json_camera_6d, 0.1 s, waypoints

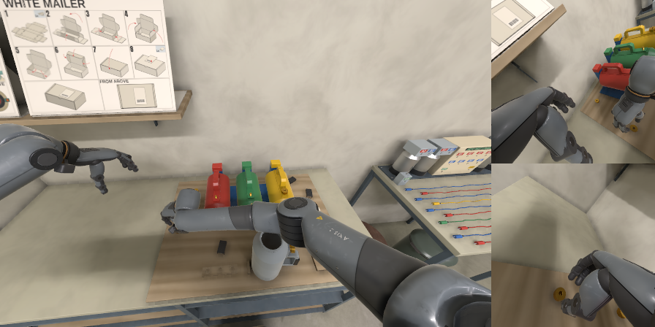R -291 252 701, 0 76 66, -91 -27 31, 36, tips 17 20 123, 26 73 125, 6 73 125, -13 40 67. L -405 45 534, -1 75 66, -35 62 -70, 87, tips 17 5 123, 28 -98 125, 6 -99 125, -17 -99 121. Base. Head -5 41. Camera 724, 0 -75 -66
{"right": {"position": [-0.291, 0.252, 0.701], "rotation": [-0.414, 0.596, -0.689, -0.910, -0.272, 0.311], "gripper": 0.036, "thumb": [0.017, 0.020, 0.123], "index": [0.026, 0.073, 0.125], "middle": [0.006, 0.073, 0.125], "ring": [-0.013, 0.040, 0.067]}, "left": {"position": [-0.405, 0.045, 0.534], "rotation": [0.939, 0.233, -0.255, -0.345, 0.620, -0.704], "gripper": 0.087, "thumb": [0.017, 0.005, 0.123], "index": [0.028, -0.098, 0.125], "middle": [0.006, -0.099, 0.125], "ring": [-0.017, -0.099, 0.121]}, "base": [0.000, 0.000, 0.000], "head": [-0.086, 0.721]}

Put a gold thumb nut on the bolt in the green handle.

{"right": {"position": [-0.294, 0.260, 0.708], "rotation": [-0.419, 0.593, -0.687, -0.908, -0.280, 0.313], "gripper": 0.036, "thumb": [0.017, 0.020, 0.123], "index": [0.026, 0.073, 0.125], "middle": [0.006, 0.073, 0.125], "ring": [-0.013, 0.040, 0.067]}, "left": {"position": [-0.404, 0.045, 0.534], "rotation": [0.935, 0.239, -0.260, -0.353, 0.618, -0.702], "gripper": 0.087, "thumb": [0.017, 0.006, 0.124], "index": [0.028, -0.099, 0.125], "middle": [0.006, -0.098, 0.125], "ring": [-0.017, -0.099, 0.121]}, "base": [0.001, 0.000, 0.000], "head": [-0.068, 0.723]}
